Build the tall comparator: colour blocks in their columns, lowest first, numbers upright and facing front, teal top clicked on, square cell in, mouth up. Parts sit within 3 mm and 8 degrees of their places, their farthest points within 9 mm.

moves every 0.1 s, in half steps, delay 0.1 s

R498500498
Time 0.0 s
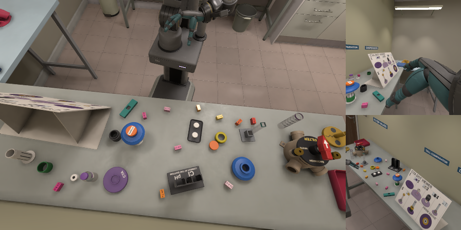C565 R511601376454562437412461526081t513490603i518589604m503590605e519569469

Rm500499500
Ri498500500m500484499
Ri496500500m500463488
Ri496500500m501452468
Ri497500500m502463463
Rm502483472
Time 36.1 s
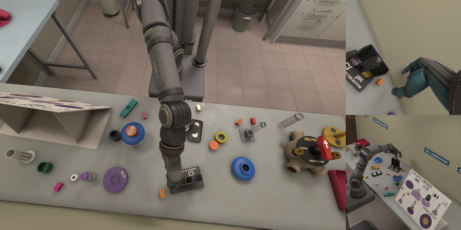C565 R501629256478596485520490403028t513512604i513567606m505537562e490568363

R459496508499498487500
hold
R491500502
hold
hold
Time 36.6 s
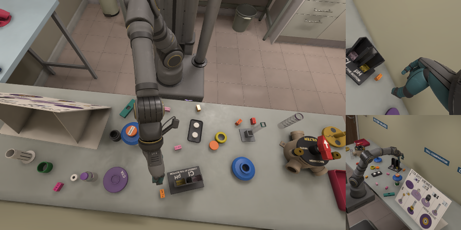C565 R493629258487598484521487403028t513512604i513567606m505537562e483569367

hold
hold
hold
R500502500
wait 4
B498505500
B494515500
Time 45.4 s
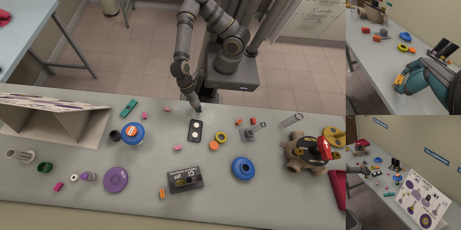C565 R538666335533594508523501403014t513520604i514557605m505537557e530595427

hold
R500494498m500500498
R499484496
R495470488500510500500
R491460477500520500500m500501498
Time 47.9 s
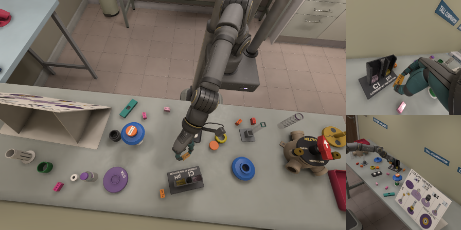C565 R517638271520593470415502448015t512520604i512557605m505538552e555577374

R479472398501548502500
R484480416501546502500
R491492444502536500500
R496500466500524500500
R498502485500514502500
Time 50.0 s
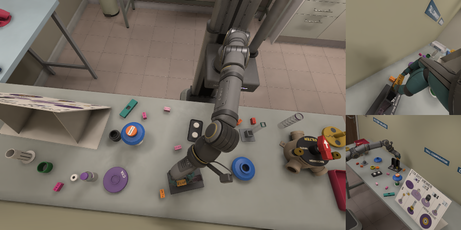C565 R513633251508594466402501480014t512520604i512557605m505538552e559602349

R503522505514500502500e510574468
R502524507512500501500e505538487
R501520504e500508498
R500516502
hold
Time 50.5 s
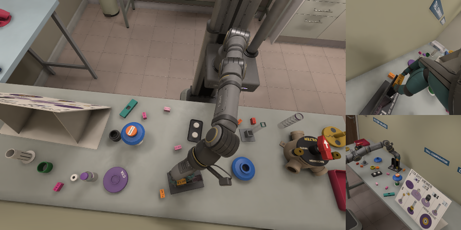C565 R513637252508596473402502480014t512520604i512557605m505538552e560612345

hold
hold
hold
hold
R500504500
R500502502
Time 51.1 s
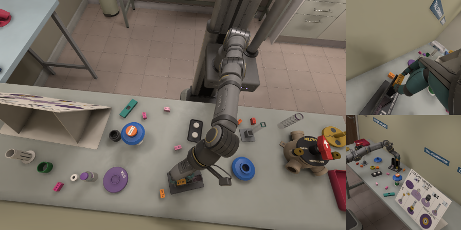C565 R513637252507596473402502480014t513521604i512557605m505538552e560611345

Rt499512497e500506498
hold
R500502500
hold
hold
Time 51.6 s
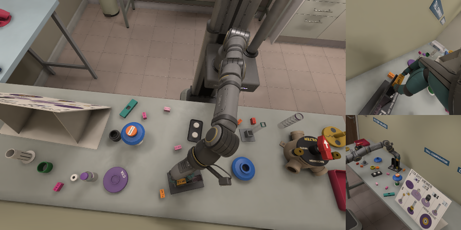C565 R513637253508596473402502480014t513521604i512557605m505538552e560612345

R500500498500498500500e496488507
R500498498500496502500e495470511
R499492498498494501500e496458517
R498488500497492503500e493454519
R498488500e498464516
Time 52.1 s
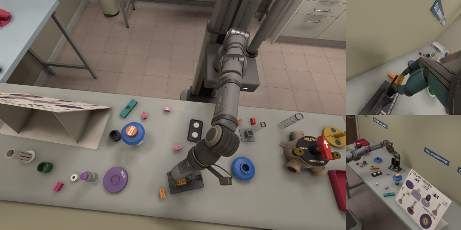C565 R513636252507596473403501477014t512520604i512557605m505538552e560607346

R498488501498494501500e495474511
hold
hold
hold
hold
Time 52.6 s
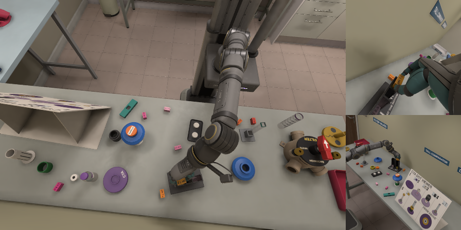C565 R513635252507596472403500475014t511520604i512557605m505538552e559604348

hold
R498504500494504499500
R499508498489510495500
R498512500489510495500
R498512500
R498512500
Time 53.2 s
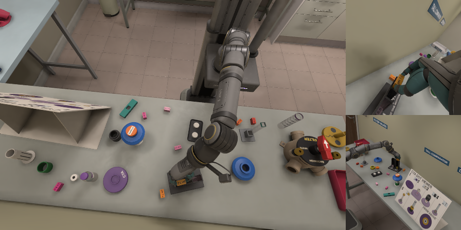C565 R513636252508594467402501478014t511520604i512557605m505538552e559601349

R500510500
R500508500
hold
hold
hold
hold
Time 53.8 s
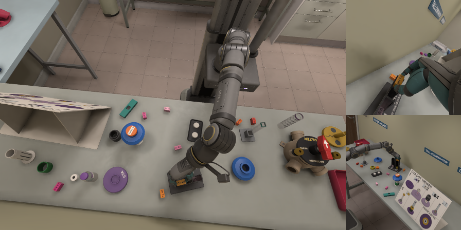C565 R513638252508594467402501479014t511520604i512557605m505538552e559600350

Rt500506499i501493498
Rt500499500i500499500
Ri500501500
Rt500499500i500502500
Rt500499500i500502500
Rt500498500i500503500
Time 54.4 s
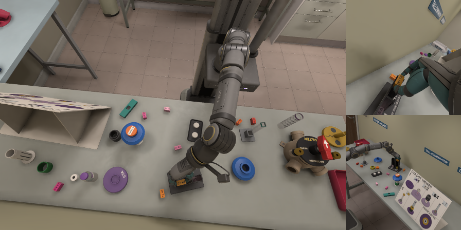C565 R513638252508594467402501479018t511518604i512559605m505538552e559600350

Rt501494500i500507500m500499504
Rt501495500m500498506
Rm500499507
Rm500500505
Rm500501504
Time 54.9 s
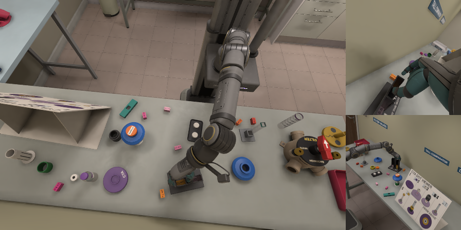C565 R513638252508594467402501479025t512513604i512566605m505536559e559600350

Rt501500501
Rm500500502
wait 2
R500492502t500499500i500501500
R498484508
R492474533500502500500
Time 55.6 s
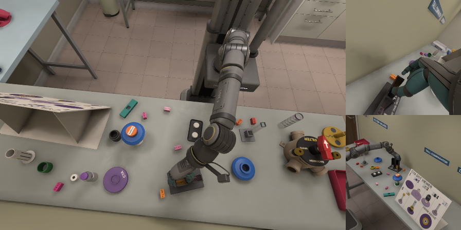C565 R513637252508594466402501479027t513512605i512567605m505536562e559600350

R485472566500506500500
R478484604500514500500
R475506630500520500500
R475530640500524500500
R476550643502524500500
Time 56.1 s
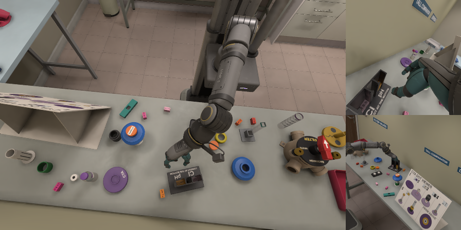C565 R509635267505594465401500486027t512512605i512567605m505536562e560585361

R481560642502524499500
R483564640502522499500
R485562641502520499500
R487558641502520500500
R488552644502518500500
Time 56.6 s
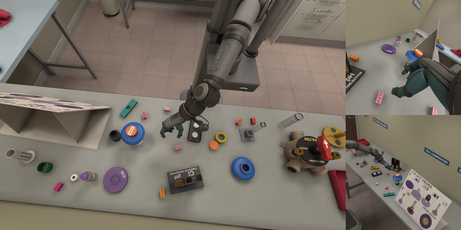C565 R505646295500594465400500501027t512512605i512567605m505536562e566572375

R490546644502518500500
R490538646502518499500
R490532646500520498500
R491526640500520498500
R492520628502520500500
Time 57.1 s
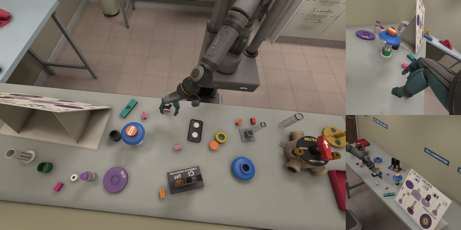C565 R503654324495594465401500514027t512512605i512567605m505536562e571566387

R494516596502516500500
R497512561502512500500
R498508531
R499504512
hold
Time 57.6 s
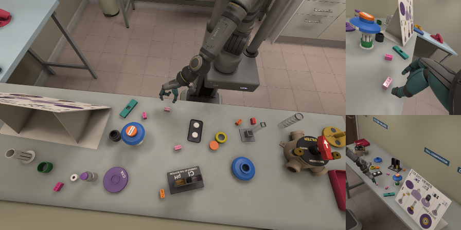C565 R502657340492594466403500523027t512512605i512567605m505536562e574564395

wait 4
R499500498
hold
hold
hold
R500508492
R500516485
R498528475500498500500
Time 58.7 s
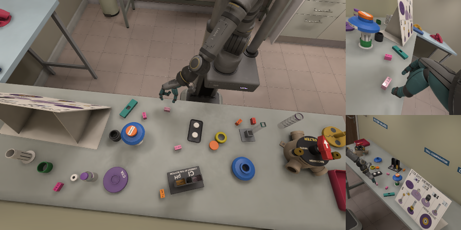C565 R502657340492594466403500523027t512512605i512567605m505536562e574564395

R496538468500496498500
R496540468e472514462
R497538472500496500500
R497528481
R497518487500498500500
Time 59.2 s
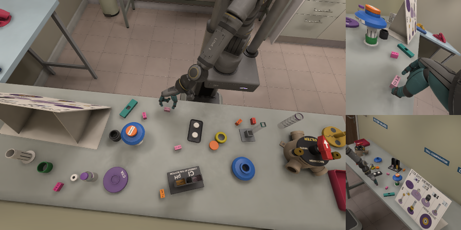C565 R501664335493594467402500522027t512512605i512567605m505536562e570566388

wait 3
R500500500
hold
hold
Rt500505500i500495500
hold
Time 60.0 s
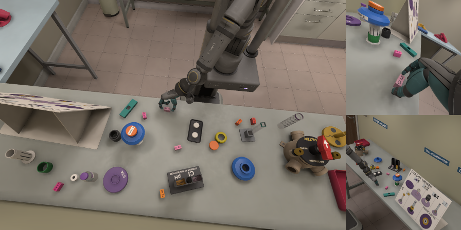C565 R501666333493594467402500521026t513513605i512566605m505536562e568567386

Rt500506500i500495500
Rt500505500i500494500
Rt500505500i500494500
Rt500505500i500494500
Rt500503500
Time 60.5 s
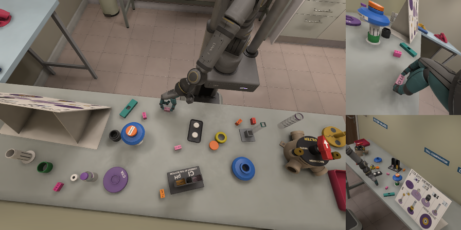C565 R501666333493594467402500521016t513519605i512559606m505536562e568567386

Rt500505499i501494499
Rt501510497i502489497m500500498
Rt501515496i502486496m500500497
hold
Rt501515496i502486496m500500497
Rm500500497
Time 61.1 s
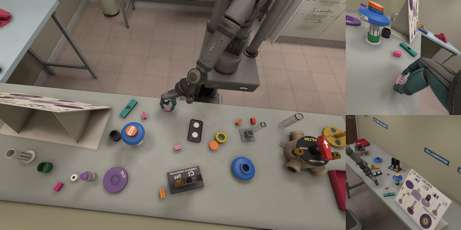C565 R501666333493594467402500521014t513521605i512557605m505537560e568567386

hold
hold
R500492500m500500497
R500484494
R504470466
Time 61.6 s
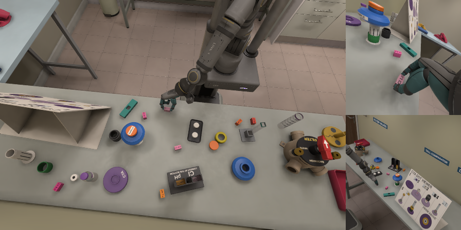C565 R501666333493594467402500521014t513521604i513557605m505537556e569567386

R509462430500498500500m500501498
R518458395500496500500
R522458373500492500500
R525456362500488500500
R526452358500484500500
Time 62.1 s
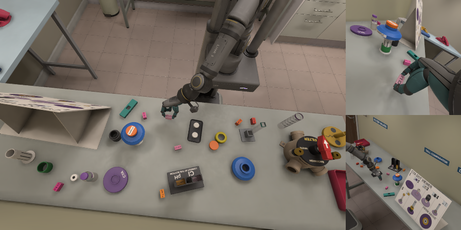C565 R503658317494594467402500519014t513521604i513557605m505538553e569568383

R528446358500482500500
R531442361500482500500
R536434367500480500500
R543428373500478500500
R549426378500476500500
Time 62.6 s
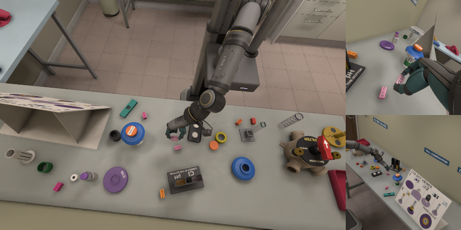C565 R509647290498594467400500507014t513521604i513557605m505538553e566573373

R557428380498474500500
R564436378498474500500
R563448380498474500500
R559466389500476500500
R549480405500480500500
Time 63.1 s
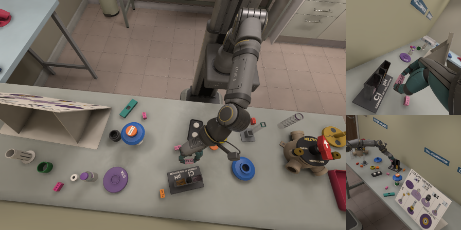C565 R521634266504594467401500489014t513521604i513557605m505538553e565580363

R533494434500484502500
R519500457498488501500
R507502479
hold
hold
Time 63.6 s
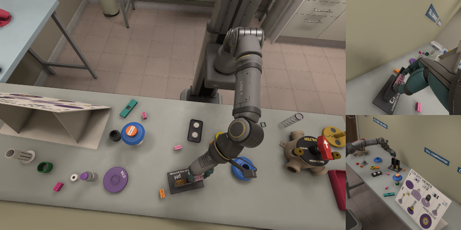C565 R527633254506594468402500480014t513521604i513557605m505538553e565589354

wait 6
R500500502
hold
R500498502
hold
hold
Rt502515496
hold
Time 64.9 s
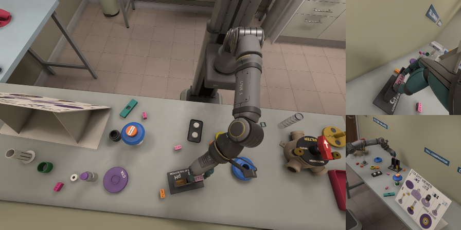C565 R527633254506594467402500480014t513521604i513557605m505538553e565589355

R500506500502502500500
R498516500502504499500
R498522500
R498522500502504500500
R500518502
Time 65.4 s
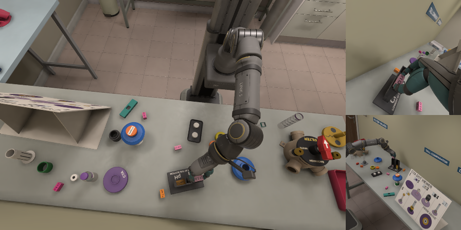C565 R527635254506595468402500481014t513521604i513557605m505538553e565590354

R500514502
R500510502500500500500e491500502
hold
hold
hold
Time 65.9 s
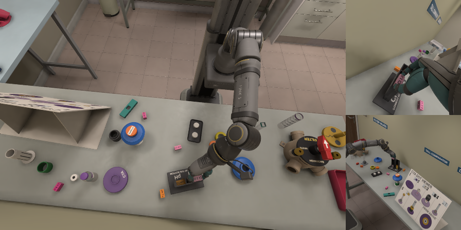C565 R527638255505595468402500482014t513521604i513557605m505538553e565590354

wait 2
Rt501507498i501493498
Rt500501500i500499500
Rt500499500i500501500
Rt500498500i500501500
Rt500498500i500502500
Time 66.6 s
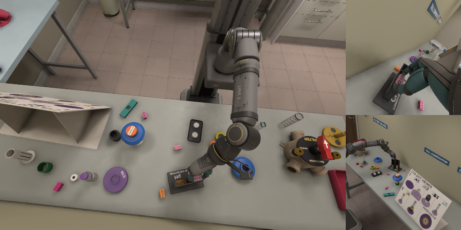C565 R527638255506595468402500482016t513520605i513559606m505538553e565590354

Rt500497500i500502500
Rt500494500i500507500m500499503
Ri500506500m500499506
Ri500504500m500499506
Rm500500505
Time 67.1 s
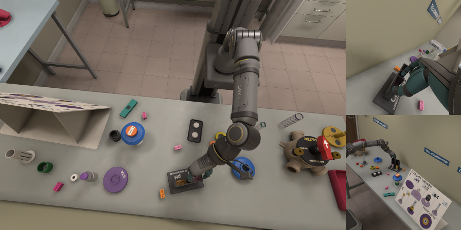C565 R527638255506595468402500482024t513514605i513565606m505537556e565590354

Rm500500504
hold
hold
hold
R498492500t499499500i500501500
R497484503502500500500
